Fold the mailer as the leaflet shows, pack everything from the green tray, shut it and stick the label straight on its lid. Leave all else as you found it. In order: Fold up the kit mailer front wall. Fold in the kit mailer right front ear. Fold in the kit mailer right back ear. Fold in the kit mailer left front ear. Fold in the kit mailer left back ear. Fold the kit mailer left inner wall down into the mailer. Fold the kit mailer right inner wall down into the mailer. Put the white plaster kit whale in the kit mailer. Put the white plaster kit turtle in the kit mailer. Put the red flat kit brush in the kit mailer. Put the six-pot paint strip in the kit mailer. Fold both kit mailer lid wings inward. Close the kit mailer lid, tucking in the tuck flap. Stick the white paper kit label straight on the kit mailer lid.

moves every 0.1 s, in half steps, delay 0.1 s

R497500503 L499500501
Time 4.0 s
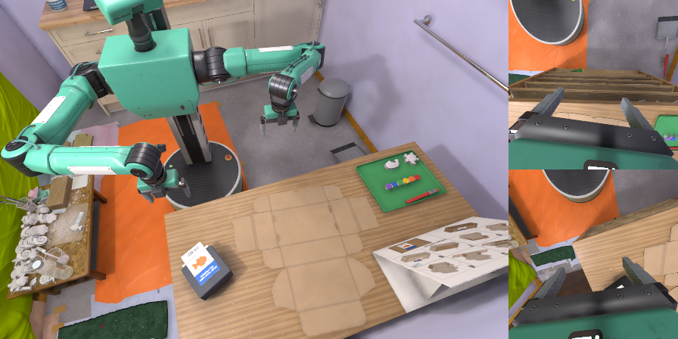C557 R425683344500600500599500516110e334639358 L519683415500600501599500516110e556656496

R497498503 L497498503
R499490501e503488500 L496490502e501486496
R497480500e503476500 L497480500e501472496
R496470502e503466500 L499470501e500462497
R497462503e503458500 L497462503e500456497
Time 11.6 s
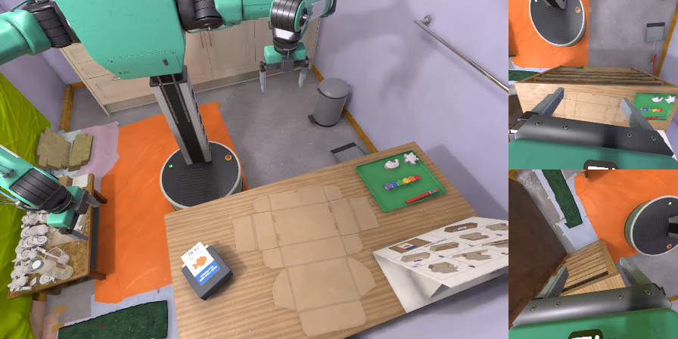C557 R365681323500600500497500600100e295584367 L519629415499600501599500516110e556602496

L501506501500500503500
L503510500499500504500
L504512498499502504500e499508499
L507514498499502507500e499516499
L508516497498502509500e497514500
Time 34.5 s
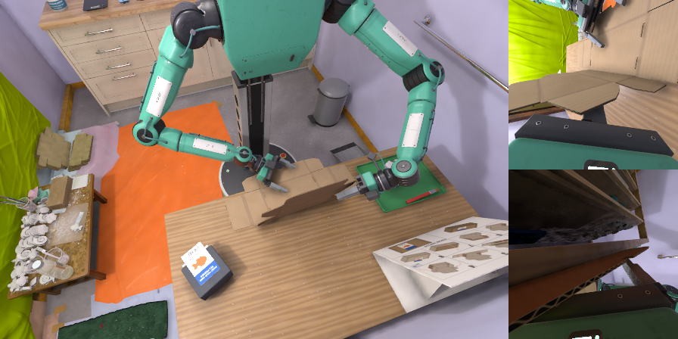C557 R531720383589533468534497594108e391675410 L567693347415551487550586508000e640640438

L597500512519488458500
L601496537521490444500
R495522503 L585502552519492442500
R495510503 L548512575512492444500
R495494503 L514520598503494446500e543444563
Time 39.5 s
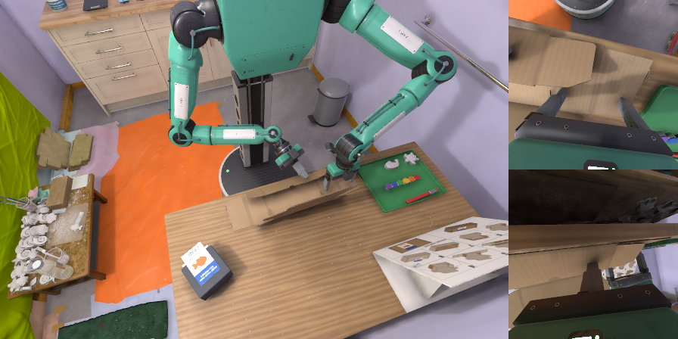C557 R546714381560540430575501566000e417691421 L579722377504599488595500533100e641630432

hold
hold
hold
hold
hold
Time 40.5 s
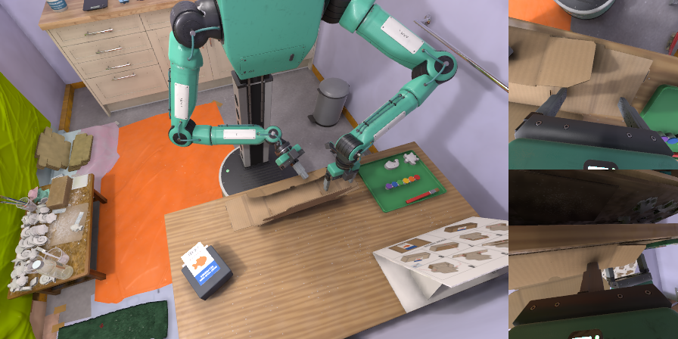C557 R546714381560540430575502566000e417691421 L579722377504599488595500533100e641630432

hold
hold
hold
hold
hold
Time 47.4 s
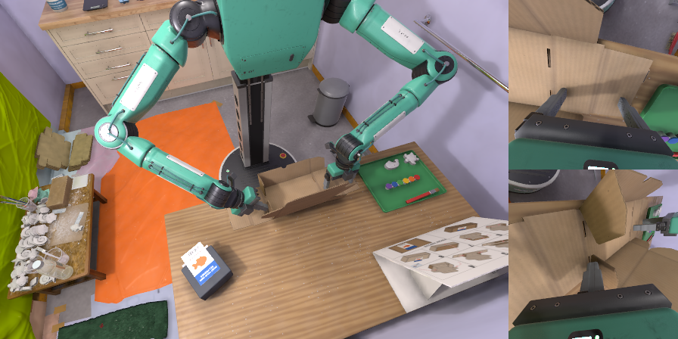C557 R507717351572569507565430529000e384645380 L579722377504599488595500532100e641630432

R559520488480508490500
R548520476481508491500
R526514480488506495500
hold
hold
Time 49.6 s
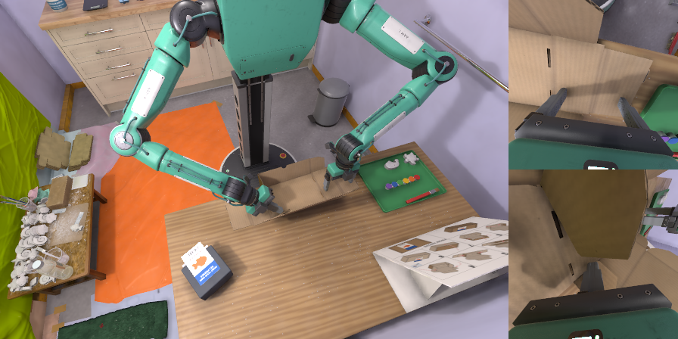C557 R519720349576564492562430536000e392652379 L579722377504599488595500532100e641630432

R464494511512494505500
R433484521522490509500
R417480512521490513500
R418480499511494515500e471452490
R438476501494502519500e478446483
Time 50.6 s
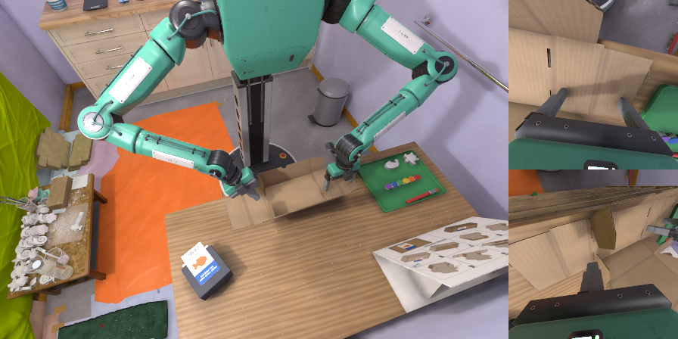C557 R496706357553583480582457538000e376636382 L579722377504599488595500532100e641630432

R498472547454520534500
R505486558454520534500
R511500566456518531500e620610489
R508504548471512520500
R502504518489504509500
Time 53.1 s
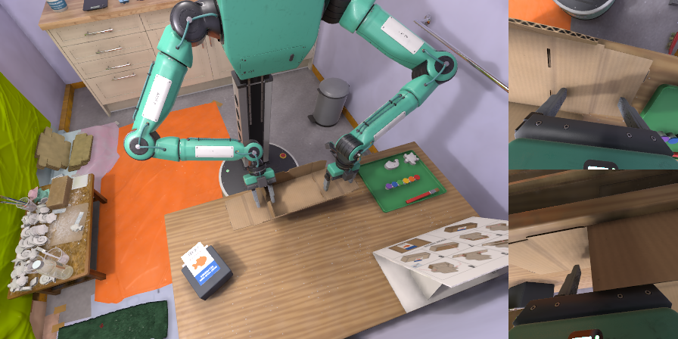C557 R504718353521576438595501532050e399660381 L579722377504599488595500532100e641630432

hold
hold
R499508501497500500460
R500508503497500500460
R503508503497500500460
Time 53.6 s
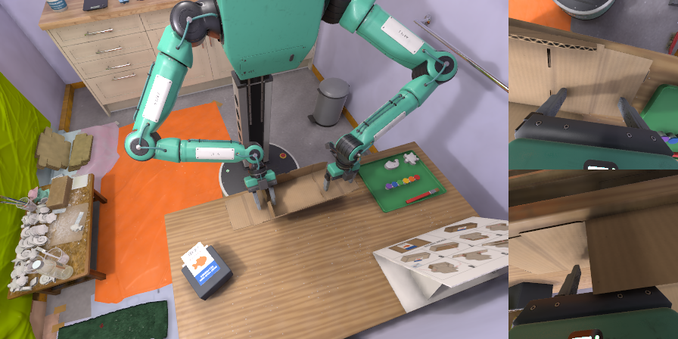C557 R505718352521576438595501533040e399660381 L579722377504599488595500532100e641630432

R503510503497500500471
hold
hold
hold
R493512502500500500500
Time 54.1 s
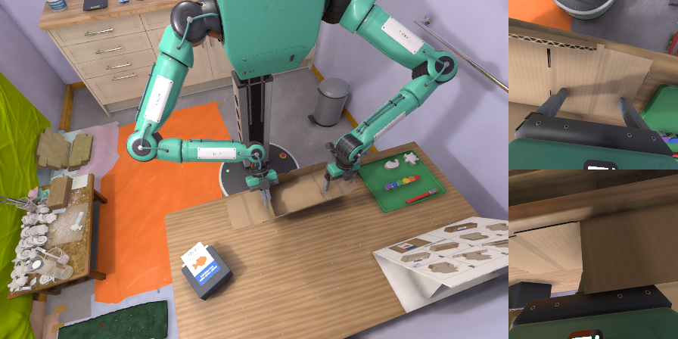C557 R506718352520576438595501532003e401661380 L579722377504599488595500532100e641630432

R492518506513500504500e530502484
R491524510527498508500
R489530512537498512500
R489534512539500513500
R489536509539500513500
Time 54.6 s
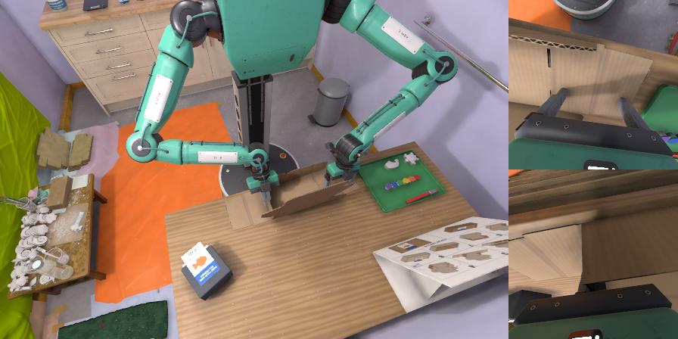C557 R506720354515587453595501532003e402658377 L579722377504599488595500532100e641630432

R491536508536498511500
R490530505525498509500
hold
hold
R492528503509500502500 L499502504501500501460
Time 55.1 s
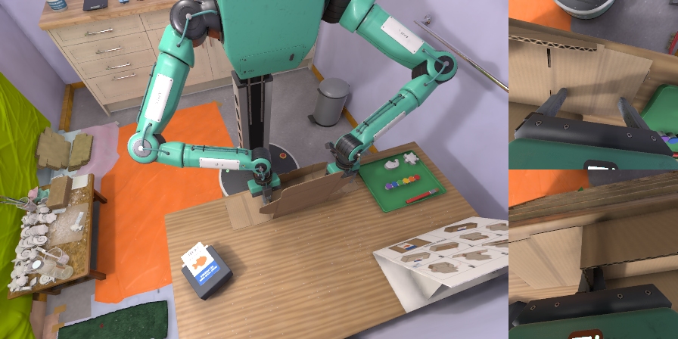C557 R505722355509595469594501533003e405657375 L579722377504599488595500532100e641630432

L502478513500500506460
L509456529495502520460
L513448552492502536460e576454622
L514456569491502546460
L505464572492504551464
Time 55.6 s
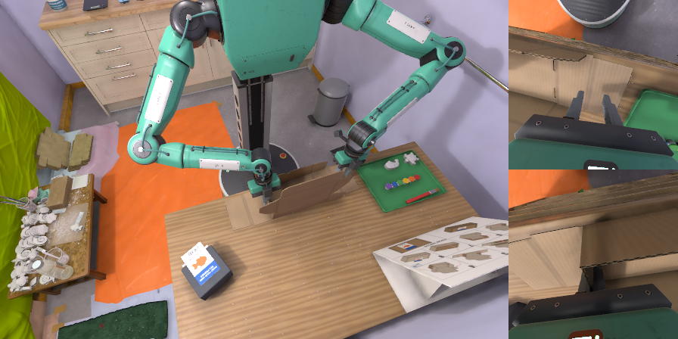C557 R505722355509595470595501533003e405657375 L581713385485598485593519531026e649625444

L485482567492504551500
L465500563491504549500
R492528500 L445516558490504547500
L432526552491502546500
L432530531495502533500
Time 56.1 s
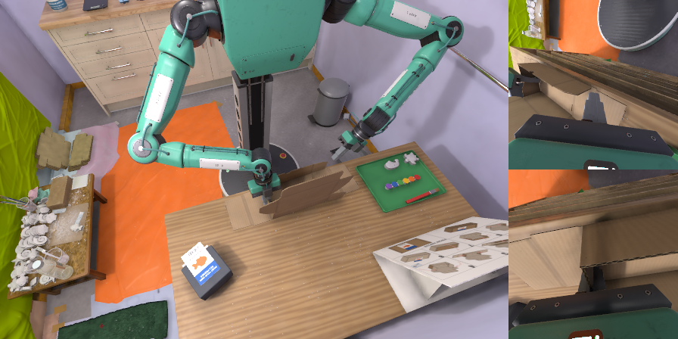C557 R505722355509595470595501533003e405657375 L574711403442578478575562524000e658622471

L442530507497502519500
L457526485499500510500
L477522466500500503500
L497514449e494512486
L509506436e495508485
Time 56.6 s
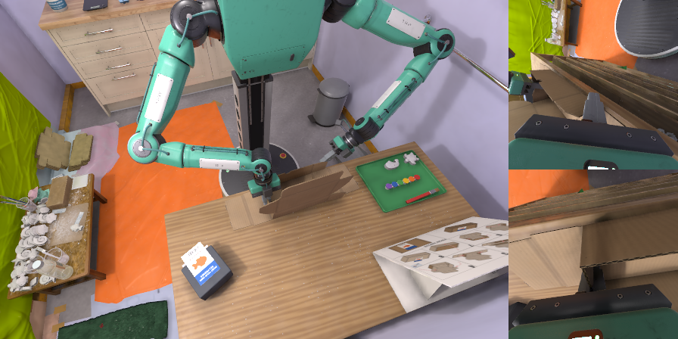C557 R505722355509595470595501533003e405657375 L565718401432569477566572522000e655630468

L496502429e490514478
L473502431e485518468
L451502440e482518463
L435504455e481518461
L426508477e481518470
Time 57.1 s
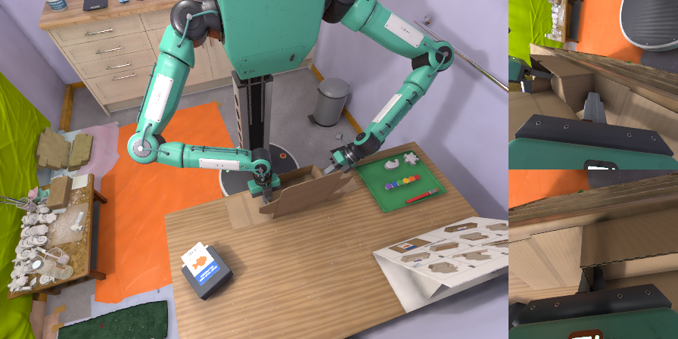C557 R505722355509595470594501533003e405657375 L560718383432569477566572522000e650634454

L425510497e486514480
L432508517
L442506526
L462504522
hold
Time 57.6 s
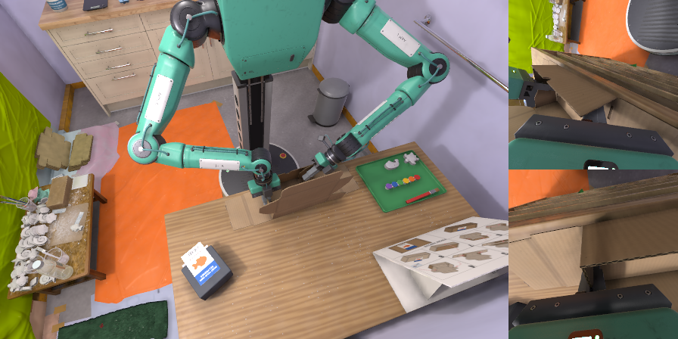C557 R505722355509595470594501533003e405657375 L544720384432570477566572522000e644637444

R493528502
L493502505
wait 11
L532498485
L571494472
L594488482
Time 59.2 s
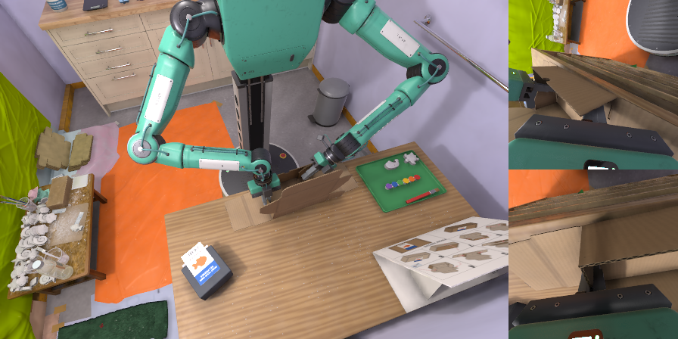C557 R505722355509595471594501533003e405657374 L546720384432570477566572522000e645637444

L598488502
L602490494501500496500
L599490473501498493500e523480550
L585492444505500488500
L572496419508500483500
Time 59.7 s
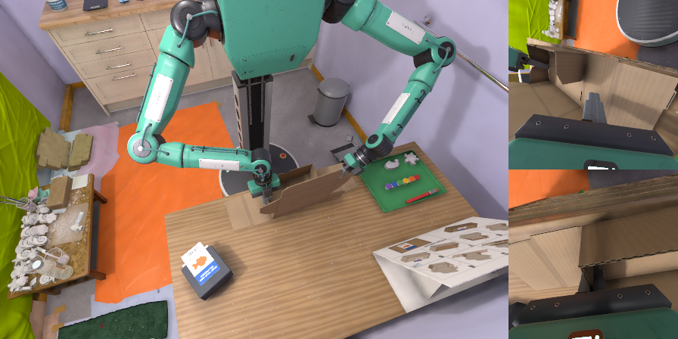C557 R505722355509595471594501533003e405657375 L574717379434571477567570522000e652631457

L543500415503498484500
L513506428497498492500
L479512457486496504500
L454514488478494513500e497536530
L452512527479494511500e510522552
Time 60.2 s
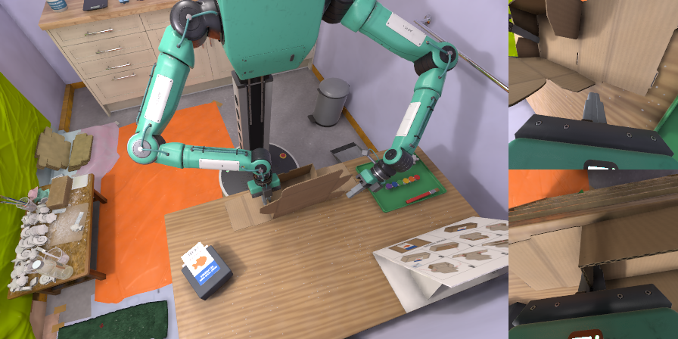C557 R505722355509595471594501533003e405657375 L583717361439575474572566522000e648632448

L459504552486494504500
L448502552490496499500
L430500542491498498500
L419500522491498498500
L417502503491496498500
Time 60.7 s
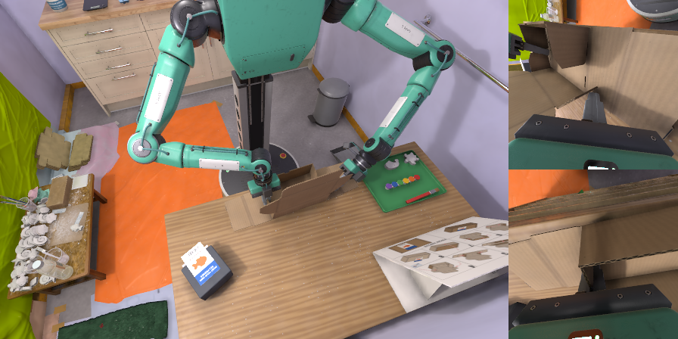C557 R505722355509595471594501533003e405657375 L570718371438568462568571515000e650632453

L427508486488494495500
L440510474484492494500e479572532
L456512466481492494500e477574538
L468510452478492494500
L479508454483494495500
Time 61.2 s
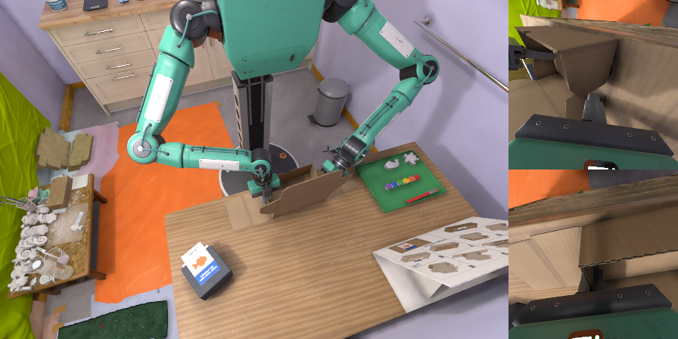C557 R505722355509595471594501533003e405657374 L555719366443565449570570511000e643647453

L489506477
hold
hold
L499504499
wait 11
L515500535513506504500
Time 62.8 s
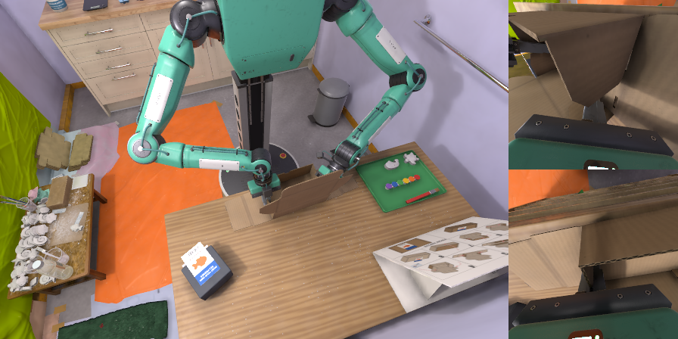C557 R505722355509595471594501533003e405657374 L552720360446561443571570507000e638654453

L531492571524512506500
L546482568524512506500
L555474547519508506500e556390510
L560454529
L547426523499500499500
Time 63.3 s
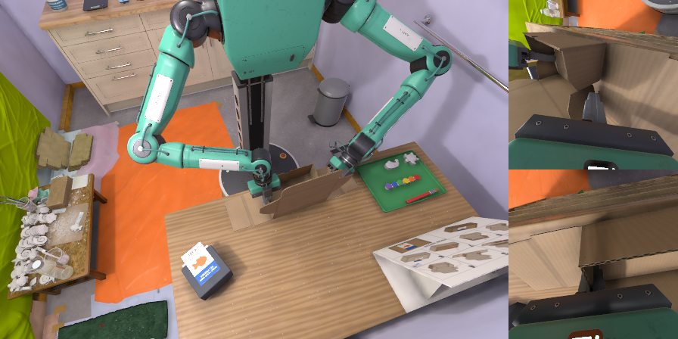C557 R505722355509595471594501533003e405657374 L563716372439566457569572513000e649633451

L533406505491496495500
L512400484486494495500
L498414460486494495500e514468526
L494440444488494495500e507474501
L499466429
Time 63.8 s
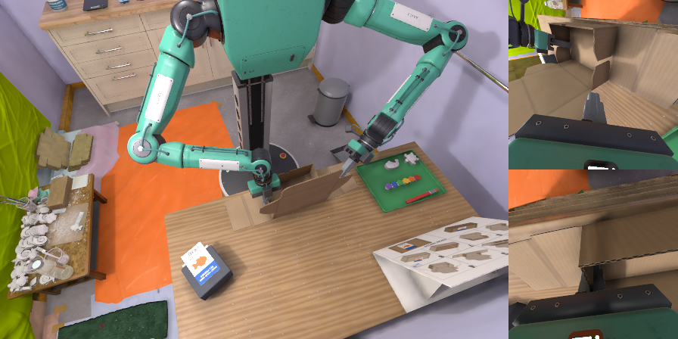C557 R505722355509595471594501533003e405657374 L573693370443564449570571510000e656621460

L503488422497500500500
L502498435
L498502469
L512502508
L542502543
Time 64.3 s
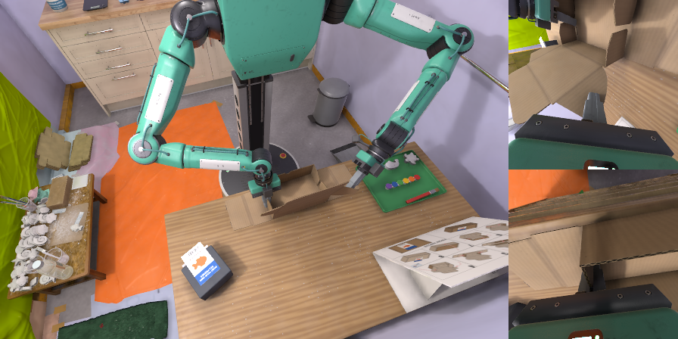C557 R505722355509595471595501532003e405657374 L575688353444563446571570508000e654618450

L559514566504500501500
L558530576513504504500
L547548577520508507500
L535562577528512511500e505520563
L530570580532516512500
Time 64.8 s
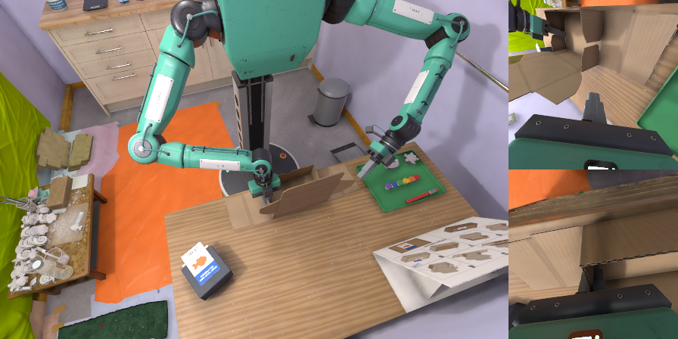C557 R505722355509595471595501533003e405657374 L590694370440565453569572512000e658619469

L529572582532516512500
R490528502504500496500 L531562568526512510500
R490528502507500490500 L535544539
R492528503508500485500 L525532514
R492526503509500484500 L506528503
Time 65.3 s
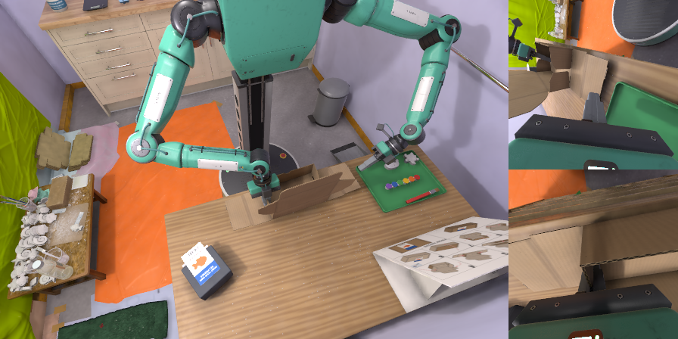C557 R505722355513595472595497532003e403657375 L600710388430567475563575521000e658623476

R493526502509500484500 L483522495
R493526502508500485500e506506503 L465514488
R493526502505500491500 L455504484
L449494482
L455476484
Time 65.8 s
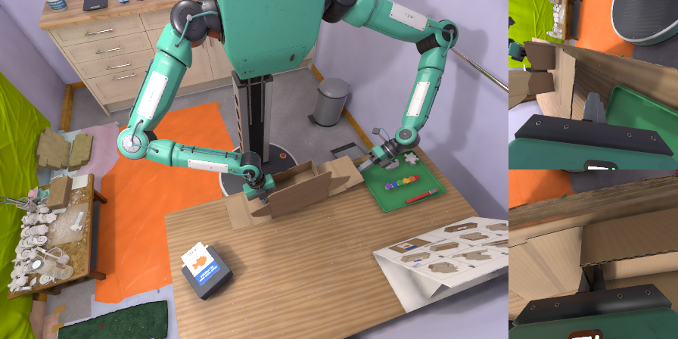C557 R505722355526594477593483532003e397655378 L596714387430567475563574521000e657626473

L467452489e507478507
R495528503500498506500 L477444493e511470512
R495528503498498514500 L473454492
R495528503497500519500 L467468489
R493528502497500519500 L457476485
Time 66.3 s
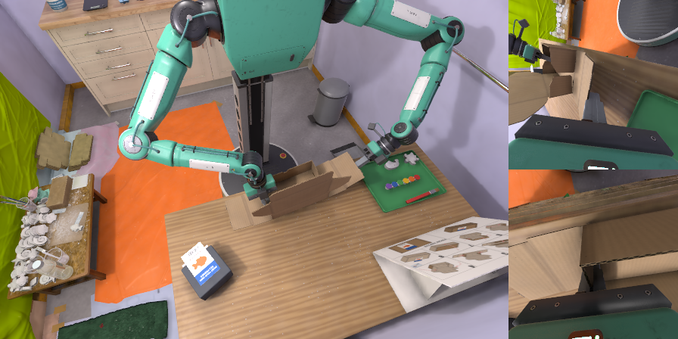C557 R505722355521595476594487532003e399655377 L588703384430567475564574521000e658621470

R492528503497500519500 L448482483
R492528503498500514500 L444486482
R492528503500500508500 L454490486
hold
L491500498
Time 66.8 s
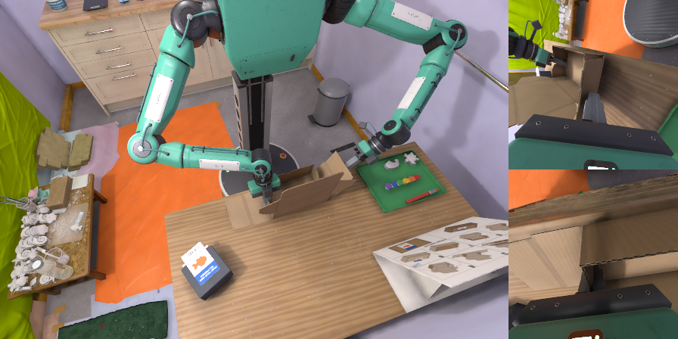C557 R505722355509595471595501532003e405657374 L576698380430567476564574521000e657621463

hold
hold
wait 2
L496502496
hold
hold
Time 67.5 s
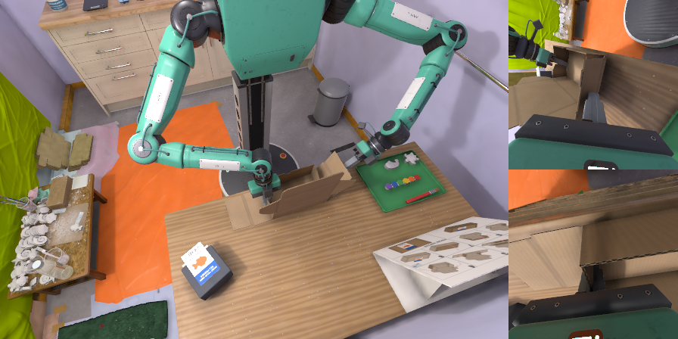C557 R505722355509595471595501532003e405657374 L576698379430567476564574521000e656621462

L494502497500500500500
hold
L493504499500500500540
L483522495500500500540
L470542492500500500540e493522493
L461542489501498499538
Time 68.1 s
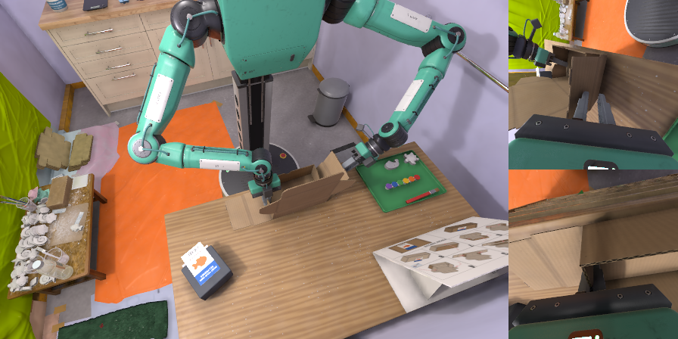C557 R505722355509595471595501532003e405657374 L574701379430567475563575521029e656623461

L457530485
L448508483496496499500
L442490483494492497500
L447484485493488493500
L453486487490486491500
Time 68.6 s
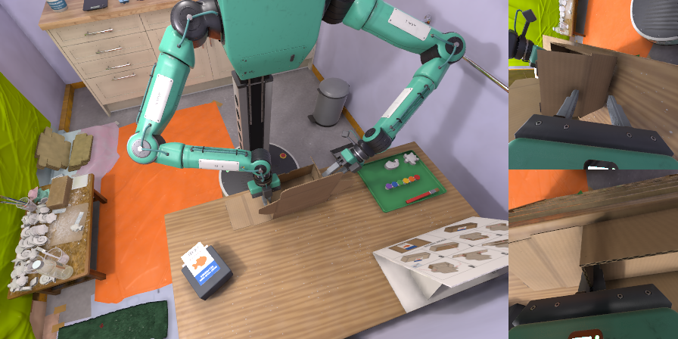C557 R505722355511595472595499533003e405657374 L563704375432567470563574522055e652625451

L457492494490488491500
L467500498491488486500
L479508500492488482500
L486510501493488481500
L489512498494488476500
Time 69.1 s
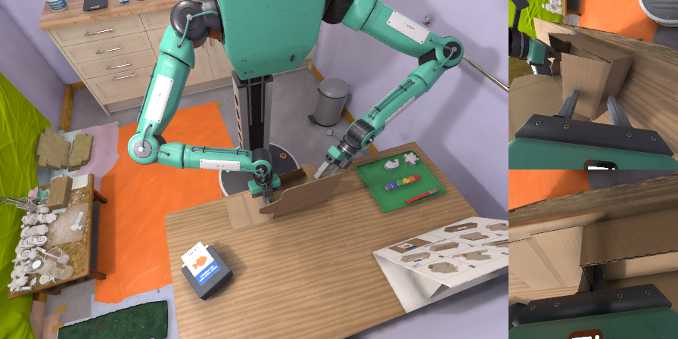C557 R505722355509595471595501532003e405657374 L556703373445571456570568523056e650627448

L487518496497488465500
L487524496497486455500
L490526496497488449500e477526474
L491526495496492453500e476518470
L494518495498494472500
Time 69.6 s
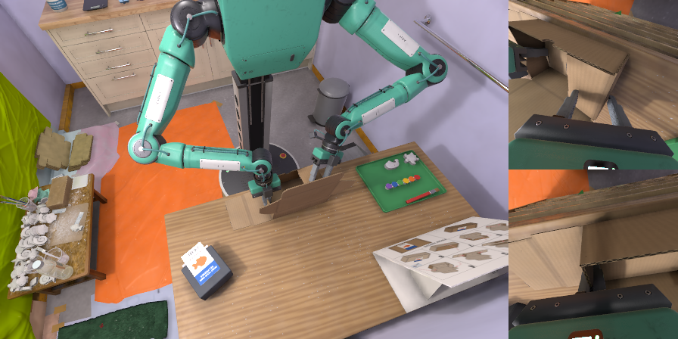C557 R505722355509595471595501532003e405657374 L555706372479583448587540529057e643639442

hold
hold
hold
hold
L496522499500498479500
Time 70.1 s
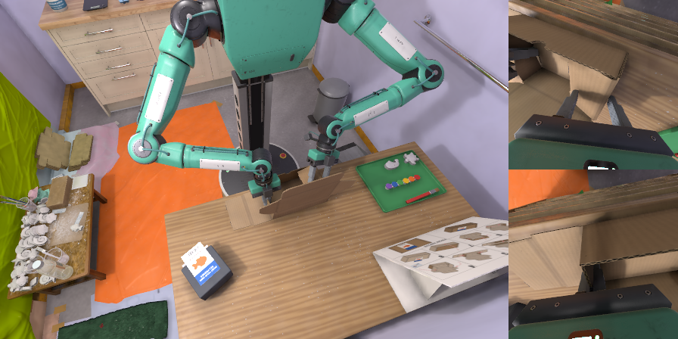C557 R505722355509595471595501532003e405657374 L554707372486584448589534531057e639640438

L499534499501498460500
R490528502 L503538500501498460500
L513538504501496466497
L523536507503498473500e503500505
L526532510505500480500e515492513
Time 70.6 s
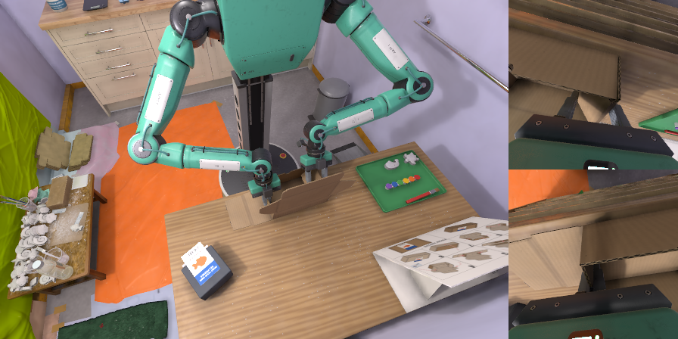C557 R505722355509595471595501532003e405657374 L556715373512584447594507532054e631646430

L519520506502500489500
hold
hold
L499504499501500499503
hold
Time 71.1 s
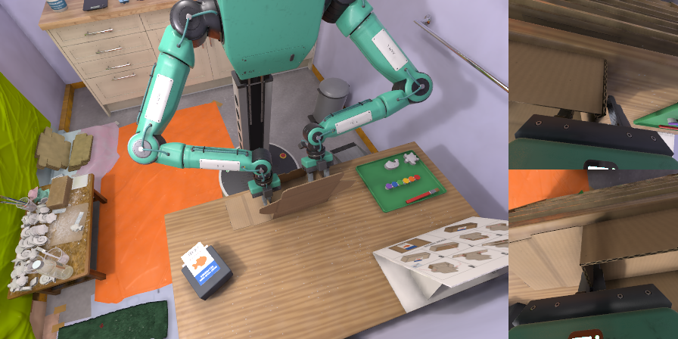C557 R505722355509595471595501532003e405657374 L559718374518584448595500532056e630646430

hold
L497504497500500500460
L497504497500500500460
L499502499500498500460
L499502499500498500472
hold
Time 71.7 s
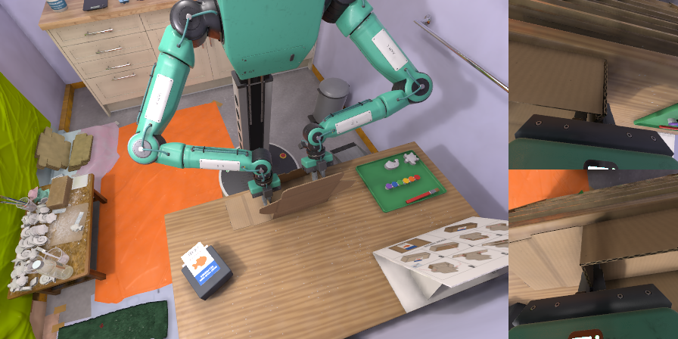C557 R505722355509595471595501532003e405657374 L559718374518584449595500532010e630646430

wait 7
L499504499
hold
hold
R497502500500500500500
hold
hold
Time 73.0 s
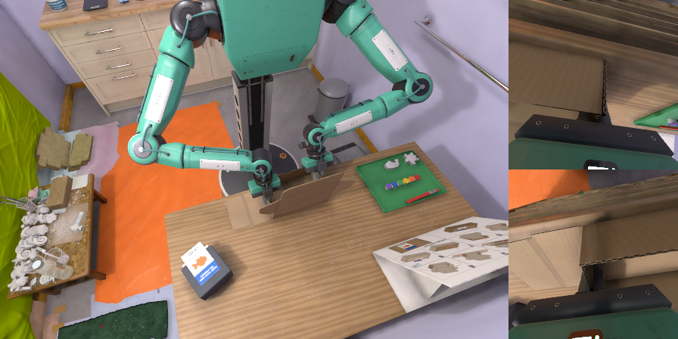C557 R505722355508595471595501532003e405657374 L559718374517584449595500532009e630646430

hold
hold
R499500501
R497500500
hold
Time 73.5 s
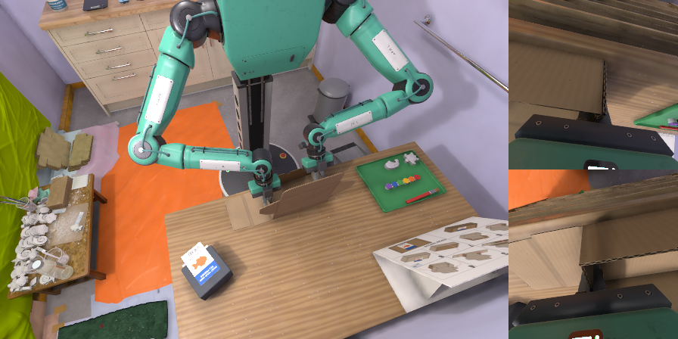C557 R505722355508595471595502532003e405657374 L559718374517584449595500532009e630646430

hold
R499502501500500500511 L500516500500500497500
L500528500
L501542499500498497500
L503552500
L503550500
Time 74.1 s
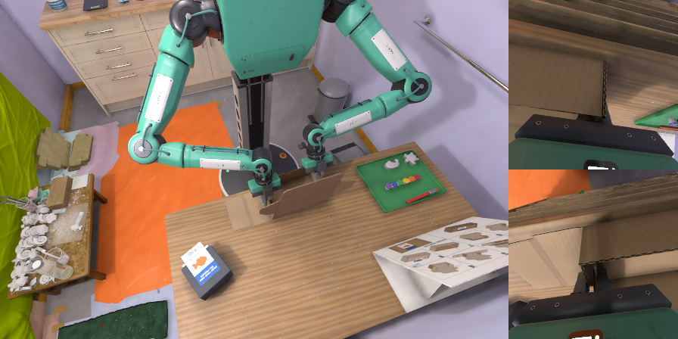C557 R505721355508595471595502532014e406657374 L559719374518584449595499532010e630647430

hold
hold
hold
hold
hold
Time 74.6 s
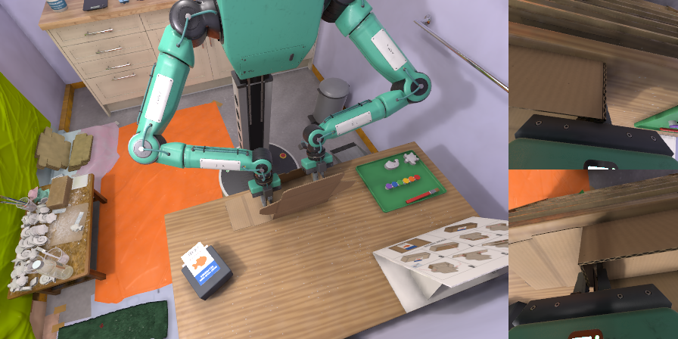C557 R506722355508595471595502532014e406657374 L559719374517585451595499532009e630647430

R498502496503500500500
hold
R498502496
hold
hold
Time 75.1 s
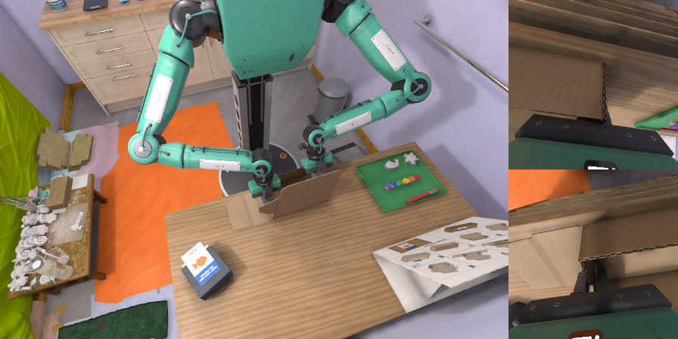C557 R506721355508596472595501532014e406657374 L559719374517585451595499532009e630647430

R495490506 L503534497
R489472515 L503528497
R487442521501498499500 L503520497
R481424521505498494500 L503514497
R459442501516496479500 L503512497
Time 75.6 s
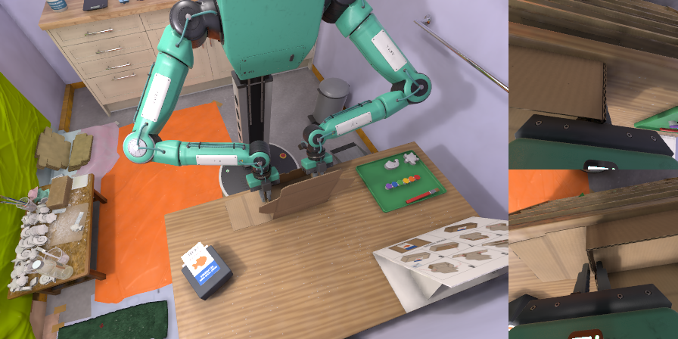C557 R504712358510596473594500533014e403655374 L559719374517585451595500532009e630647430

R435474482529494464500 Le518492516
R419494468537492453500
R416504459540490450500
R413516457537492453500
R408526453533494457500e460488539
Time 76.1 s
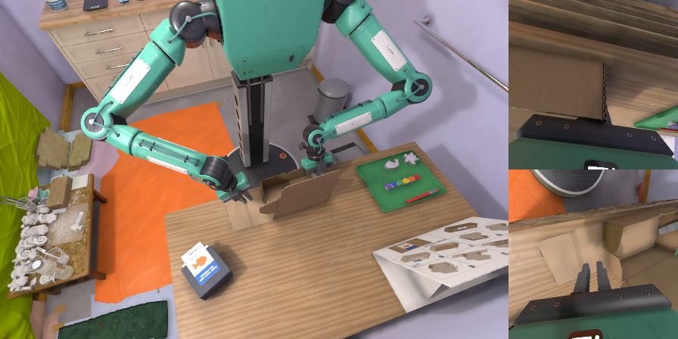C557 R486706352545589503584457533014e376640384 L559719374518585451595499533009e630646430

R402538453532494459500e482516535
R403546456530494460500
R423542466518496473500 L503512497492500503500
R446534479505498488500 L503512497489500509500
R477530493 L503512497488500513500
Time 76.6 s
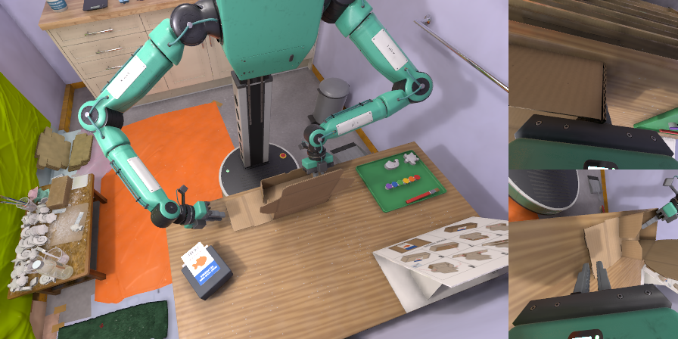C557 R463715341570567524564426521014e370641393 L559719374515585450594503533009e631646431

R499528501 L503512497487500515500
R519520506 L503512497488500513500
R533512511 L501512499491500510500
R542502516 L500512497490500505500
R545492516
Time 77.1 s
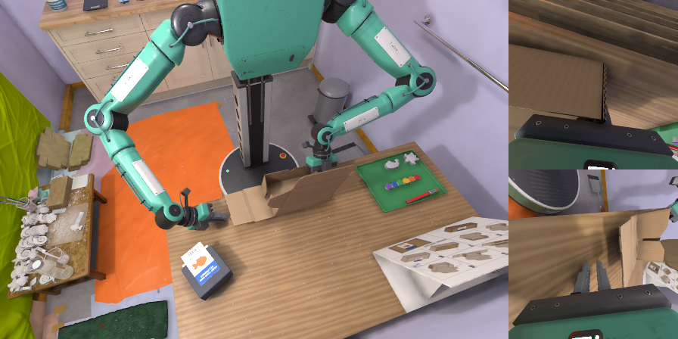C557 R467719342570567524564426522014e372645393 L560719374503584446593517532009e636646438

R533468511 L500512497494500497500
R520446507 L500512497495500493500
R516448506e496474483 L498512496498498487500
R522460509 L498512496499498483500
R530474511 L498514496500500482500
